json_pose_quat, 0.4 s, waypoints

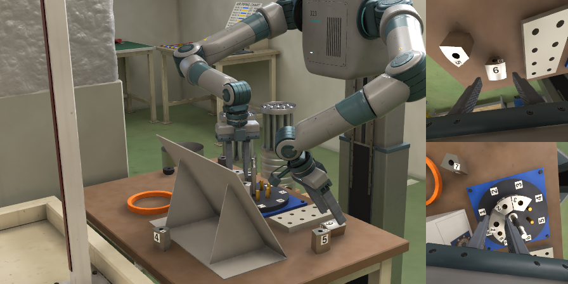R 512 27 100, -1 -2 -100, -92 38 0, 37. L 441 370 66, -52 9 -85, -17 -99 0, 75. Base. Camera 1532 1497 725, -51 -81 -28, -84 54 -3
{"right": {"position": [0.512, 0.027, 0.100], "rotation": [0.008, 0.556, -0.831, 0.005], "gripper": 0.037}, "left": {"position": [0.441, 0.370, 0.066], "rotation": [0.023, -0.959, 0.082, 0.272], "gripper": 0.075}, "base": [0.000, 0.000, 0.000]}

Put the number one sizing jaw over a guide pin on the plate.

{"right": {"position": [0.511, 0.026, 0.084], "rotation": [0.007, 0.556, -0.831, 0.006], "gripper": 0.028}, "left": {"position": [0.440, 0.371, 0.048]}}
